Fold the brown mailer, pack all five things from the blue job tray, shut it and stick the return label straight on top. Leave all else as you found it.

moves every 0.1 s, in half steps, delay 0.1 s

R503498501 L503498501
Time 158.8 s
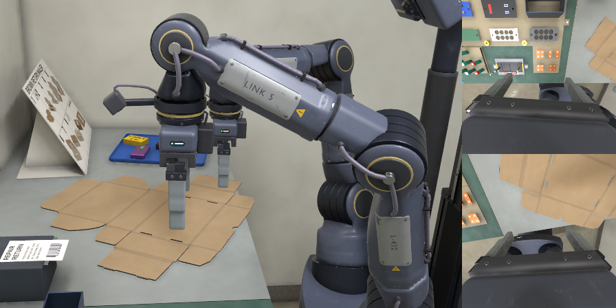C521 R503616510500600500497500600110e563562560 L489591419500600500497500600110e560565416

R503496501 L503494501
R503486501e500488500 L503486501e500488500
R500474500e500472500 L503474501e500472500
R502460499e499460498 L503460501e500460500
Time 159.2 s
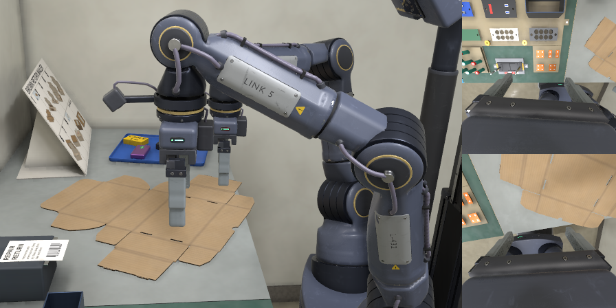C521 R503614510500600500497500600110e563562560 L489589419500600500497500600110e560564416

R503452501e499458498 L503450501e496458502
R503444501e500456500 L501444502e494454510
R501450502e498456501 L501450502e497456506
R501452502e497456499 L501452502e500454504
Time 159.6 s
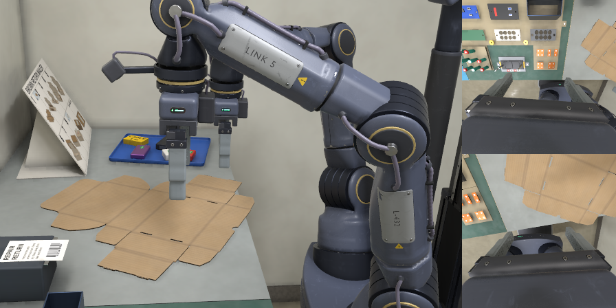C521 R503604509500600500497500600110e563553559 L489578419500600500496500600110e560555417

R503454501e499456498 L502454499e500456500
R502454499e500456500 L503454501e500456500
R503456501e500456500 L502456499e499456498
R503456501e500456500 L503454501e499456498
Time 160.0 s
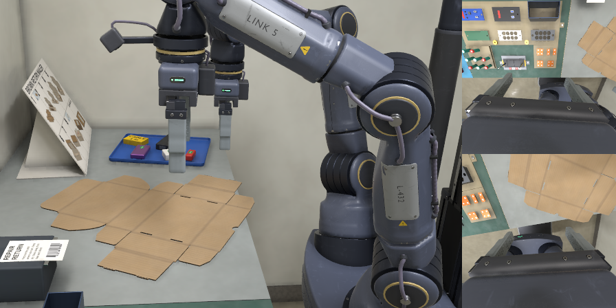C521 R503594509500600500497500600110e563544559 L489569419500600500497500600110e560546417

R503454501e500456500 L503454501e499456503
R502456499e499456498 L503456501e500456500
R501456502e499456498 L503456501e498458496
R503456501e500456500 L502456499e498458496
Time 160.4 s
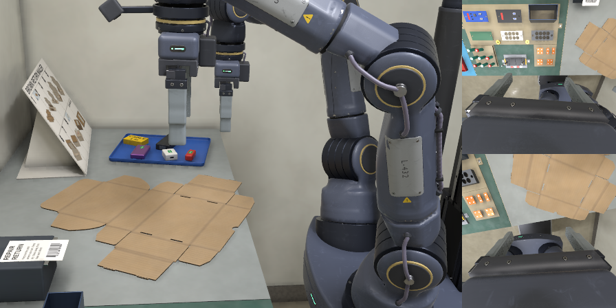C521 R503585509500600500497500600110e563534559 L489560419500600500497500600110e560537417

R503454501e500456500 L503454501e500456500
R503460501e500456500 L503458501e500458496
R503470501e500458500 L503468501e503458494
R501482502e498472501 L503482501e504472495
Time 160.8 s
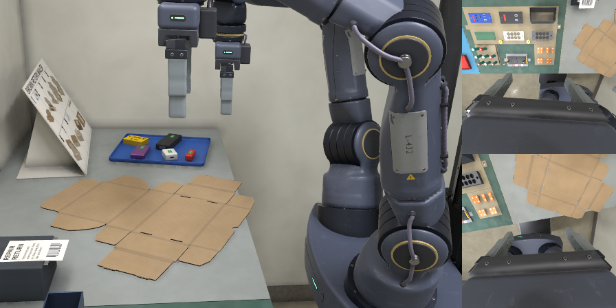C521 R503577510500600500497500600110e563525559 L489551419500600500497500600110e560528416

hold
hold
hold
hold
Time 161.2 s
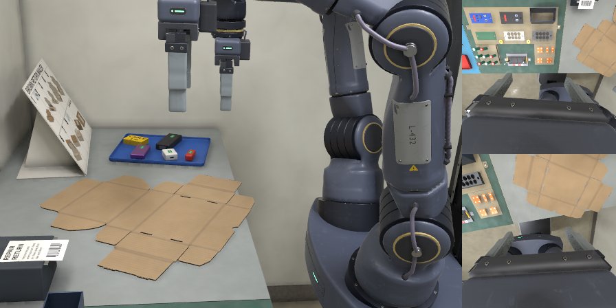C521 R503576510500600500497500600110e563522560 L489550419500600500497500600110e560524416

B500500499
B499497491
B498492476
B496487460
B494482445
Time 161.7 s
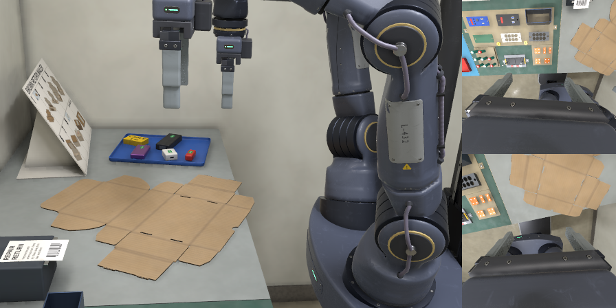C521 R505575515500600500501500600110e566522562 L487550426500600500501500600110e559524418

B493479435
B492478431
L502498499 B492478431
R504498498 B493480437
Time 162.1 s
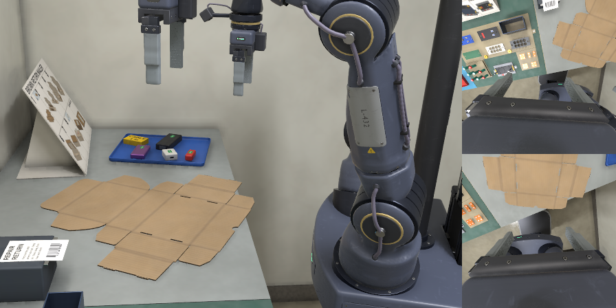C521 R514576541500600500520500598110e582522574 L480550456500600500520500598110e549524434

B494483445
B496488461
B498492477
hold
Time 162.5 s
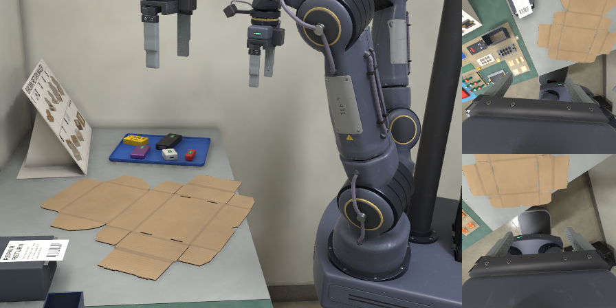C521 R524575558500600500533500594110e597522582 L479550479500600500533500594110e543524449

hold
hold
hold
hold
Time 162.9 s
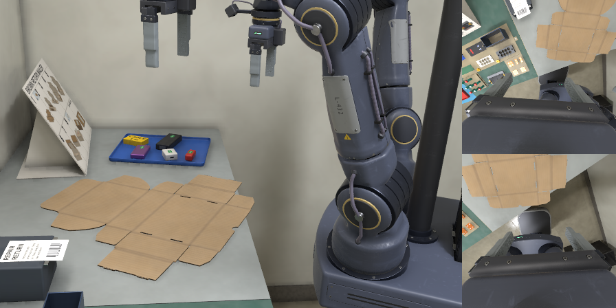C521 R524575559500600500534500594110e599522583 L478550480500600500534500594110e543524451

R471534517498500501492 L494542528504522503487
R440570536498500501483 L485586553506542503473
R423592547498500501500 L480610567509552504500
R425590546496500502483 L481608568509554504460
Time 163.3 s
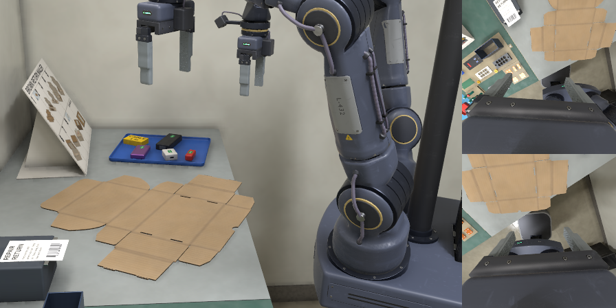C521 R516585563500600499534501594095e594522583 L476561487499600503550498586110e543524450

R426588545 L485606566510554506500
R424588544496500502492 L483606567509554504465
R426586543497500504500 L483604567511552503500
R426588543497500504492 L483604567511552503480
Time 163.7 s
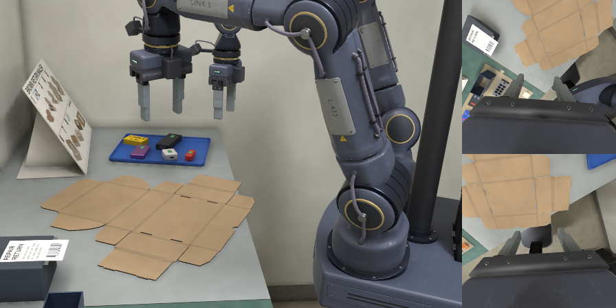C521 R500603572500600497533503594077e578526584 L472584501499600510579495560057e539526451

R426586543497500504500 L484604565510552506500
R423590547497500504491 L483608567510554506486
R425586546497502504500 L484606565510554506500
R424588544497502504492 L485606566510554506487
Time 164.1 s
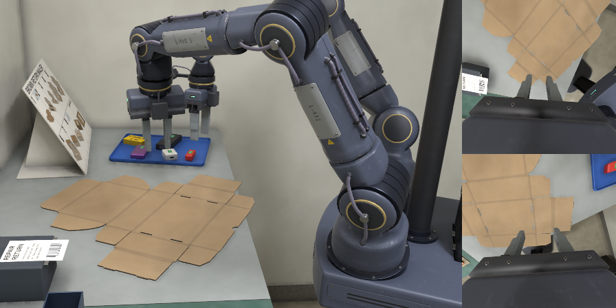C521 R485622582499600495533505594060e562536587 L468606514501599516596495527029e529530456

R426590543496500502500 L483606567510554506500
R431594540 L482606566509552504490
R449604529499500503500 L483608563509550504500
R470604516 L487608557509548504495
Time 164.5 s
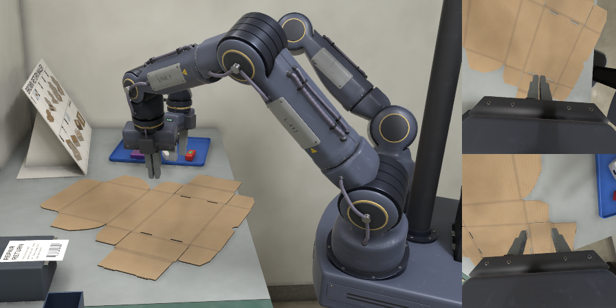C521 R470641590499600493533507594052e546552590 L464629528506598521599497488003e515540463

R488568506499500503500 L493612542509534504500
R496526502499500503503 L495612525506520503500
L498574510501508502500
hold
